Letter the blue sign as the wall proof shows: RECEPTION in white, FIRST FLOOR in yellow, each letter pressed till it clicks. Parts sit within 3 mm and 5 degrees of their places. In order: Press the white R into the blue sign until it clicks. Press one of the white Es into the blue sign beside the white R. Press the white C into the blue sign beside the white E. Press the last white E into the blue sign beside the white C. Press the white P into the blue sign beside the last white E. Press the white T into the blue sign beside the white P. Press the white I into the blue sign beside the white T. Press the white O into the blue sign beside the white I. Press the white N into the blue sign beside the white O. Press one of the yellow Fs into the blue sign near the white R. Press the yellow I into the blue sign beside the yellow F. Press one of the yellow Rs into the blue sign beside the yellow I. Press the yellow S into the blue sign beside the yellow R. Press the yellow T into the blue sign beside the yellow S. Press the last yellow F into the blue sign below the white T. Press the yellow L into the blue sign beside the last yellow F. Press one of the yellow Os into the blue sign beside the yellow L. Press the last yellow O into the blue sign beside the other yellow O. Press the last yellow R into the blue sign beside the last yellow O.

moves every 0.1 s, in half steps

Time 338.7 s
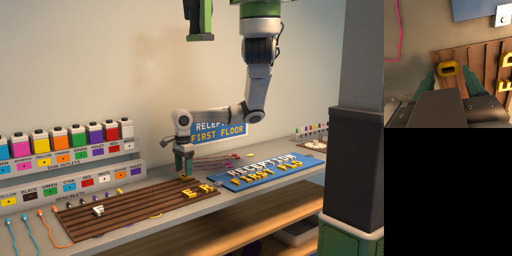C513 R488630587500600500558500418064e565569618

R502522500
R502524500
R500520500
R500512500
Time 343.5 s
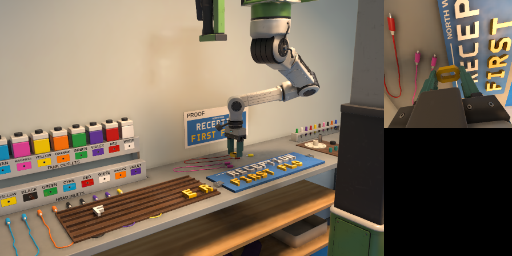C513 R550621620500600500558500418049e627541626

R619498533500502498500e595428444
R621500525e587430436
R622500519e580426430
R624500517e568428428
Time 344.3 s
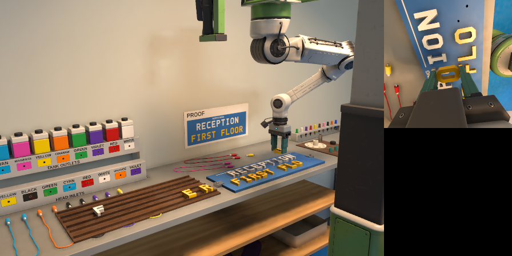C513 R603621629500600500556500417049e657511598

R622498517e528484415
R614502515e522494423
R602508514e514516430
R574524510e507530452
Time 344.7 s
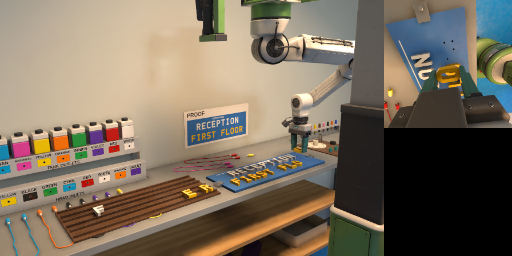C513 R627622633500600500556500417049e662509581

R546538505500500500500
R520538504
R506528502
R500516500
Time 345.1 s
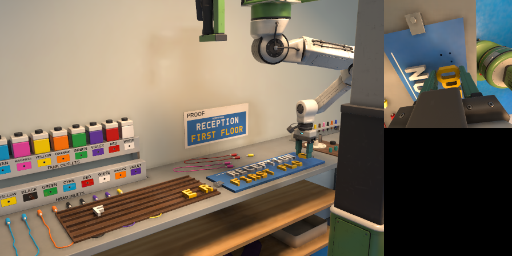C513 R631629633500600500556500417049e661515579

hold
hold
R498498498
R500500498
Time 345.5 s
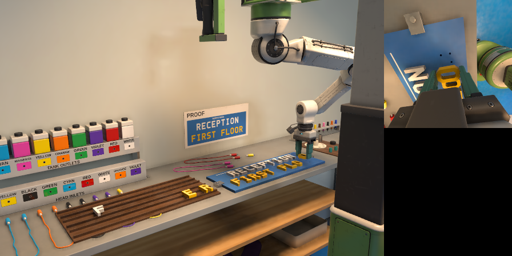C513 R631630633500600500556500417049e661516579

R500510500e498518492
R500520500e496530488
R500520500e496530488
R500516500e496528488
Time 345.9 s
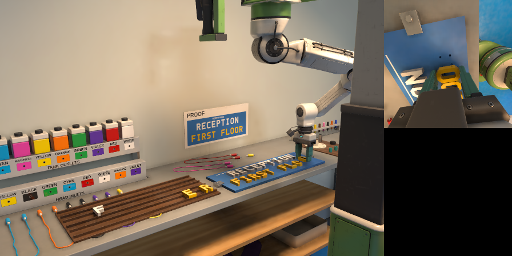C513 R631633633500600500556500417049e661521578

R500512500
R500510500
R500512500
R500516500
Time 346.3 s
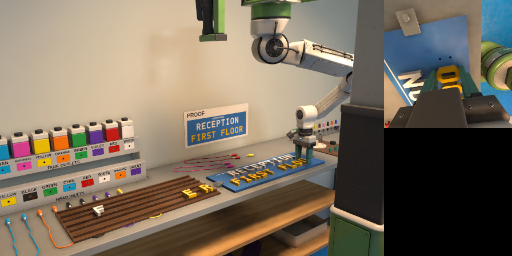C513 R631636633500600500556500417049e660524577

R500518500
R500524500
R500526500
hold
R498512498
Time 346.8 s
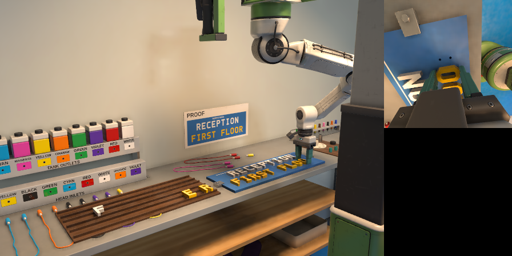C513 R631636633500600500556500417049e660524577

R498498498
R498496498
hold
hold
R500496498500500500515
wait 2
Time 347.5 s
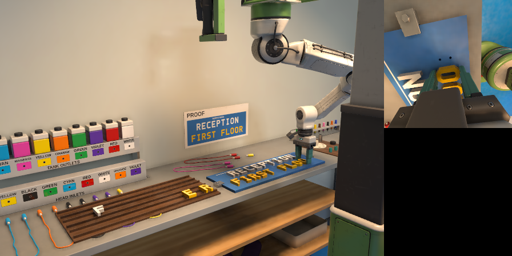C513 R631636633500600500556500417049e660524577

hold
hold
R500496500
hold
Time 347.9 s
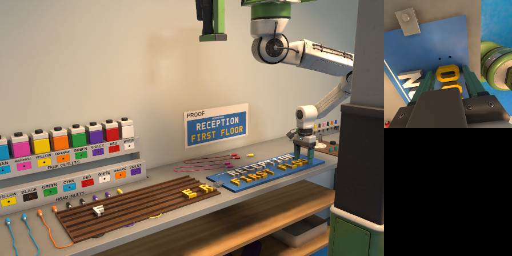C513 R631635633500600500556500417064e660523577

hold
R500490500
R498472500
R486452498
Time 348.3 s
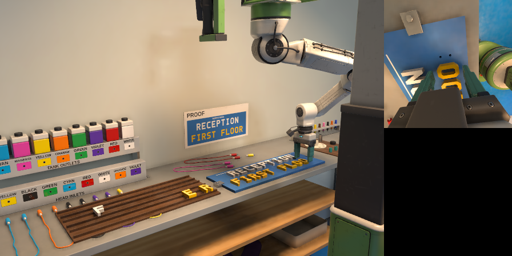C513 R630631633500600500556500417064e661521577

R462438495e508466494
R430442490
R398462486
R378482485e487522548
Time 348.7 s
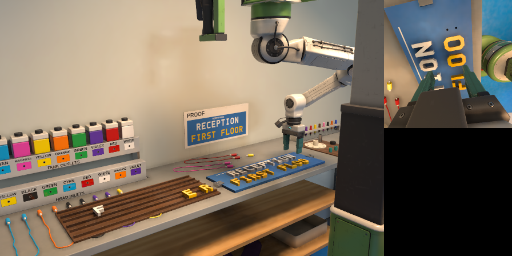C513 R613621631500600500556500417064e661516580

R372494483e479542556
R372498483e471554563
R372500483e463562567
R372500483e454568571
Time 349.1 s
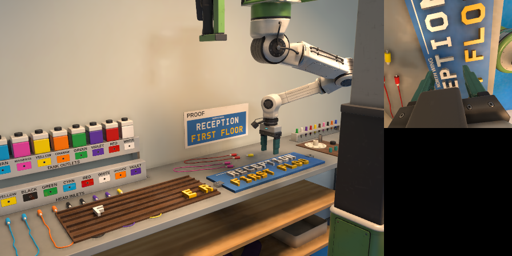C513 R585621627500600500556500417064e655527593

R372500483e442570577
R372500483e430574578
R373500479e420576572
R375500473500498500500e409576564
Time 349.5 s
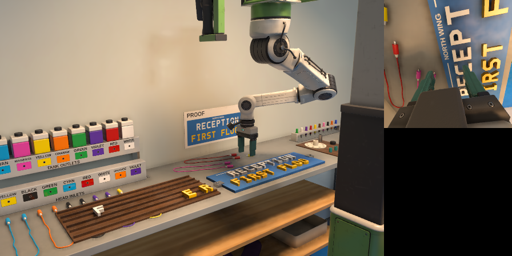C513 R557621622500600500556500417064e640543609

R377500463e401574556
R381500449e397574544
R389498434e395572530
R398498422e394568516
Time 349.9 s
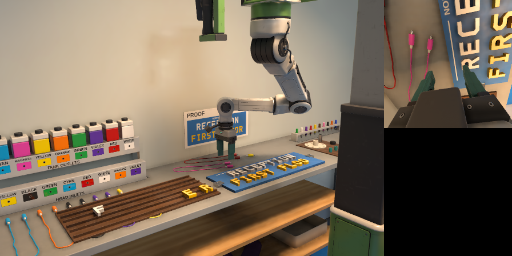C513 R532621610501600500557500418064e617559619

R406500414e391546528
R418500402e383522547
R430500394e375510547
R441500385e369502541
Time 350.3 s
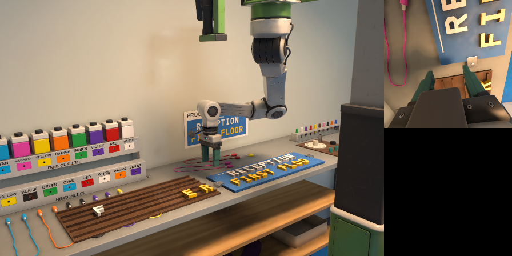C513 R515621588501600500557500418064e592566627

R455500379e361494533
R469500379e360494519
R479500384e368496501
R488508402e398506482
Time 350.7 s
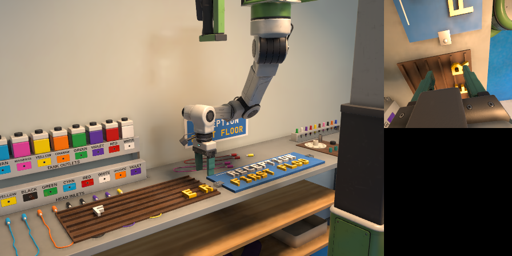C513 R509621563501600501557500418064e562565630

R492524428e441518471
R495532456e477520474
R498530482e498512488
R500522498500498502500e506504498
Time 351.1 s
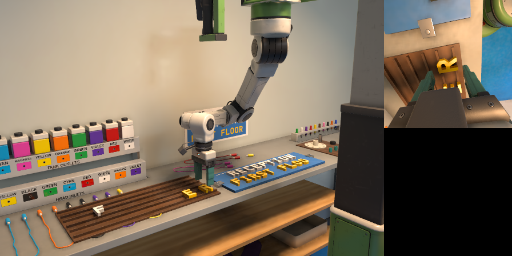C513 R509628555500600500557500418064e554569625

hold
hold
hold
R502508500
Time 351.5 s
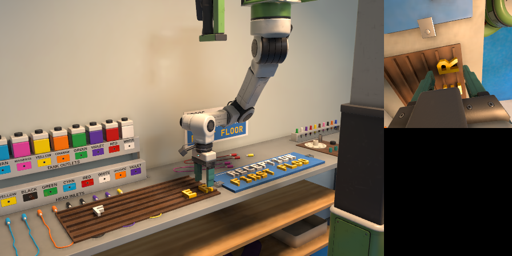C513 R509628555500600500558500418064e554569625

R502518500
R500524500
R500524500
R500518500
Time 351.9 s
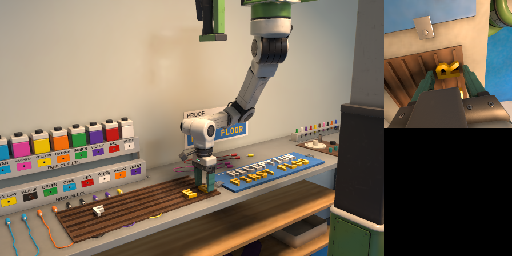C513 R509633555500600500558500418064e555569625

R500512500500500500460
R500506500500500500460
R500500498500500500460
hold
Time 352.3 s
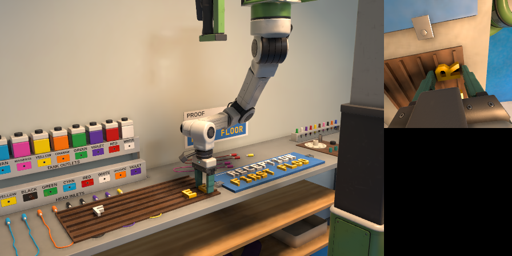C513 R509634555500600500558500418056e555569624

R500498500500500500460
R500500500500500500460
R500500500500500500490
R500500500500500500490
R500496500500500500490
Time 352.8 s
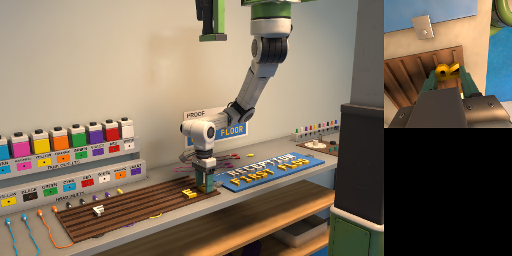C513 R509634555500600500558500418049e555569624

R500482500
R502464506
R505448526e510482522
R505440552e525468537
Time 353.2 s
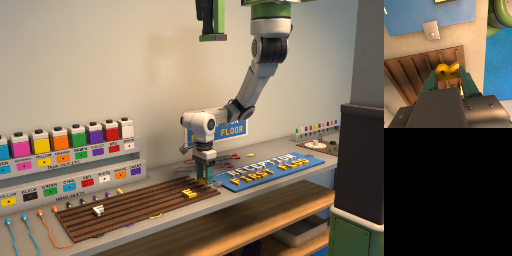C513 R509626559500600500558500418049e555567627

R510454584e547450557
R514476610e569436564
R527490619e587430562
R537496619e595428552
